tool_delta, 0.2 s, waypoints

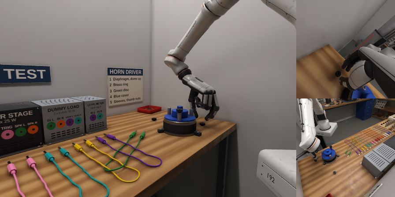R 252 184 747, 0 100 -1, 85 -1 -53, 32, tips 21 40 177, 33 93 178, 9 93 178, -14 57 94, -30 55 85. Base. Camera 1038, 0 14 99, 100 0 0

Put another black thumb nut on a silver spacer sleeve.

R503500503500500500499t500500500i500499501m500500500r500500500l500500500 B500500500
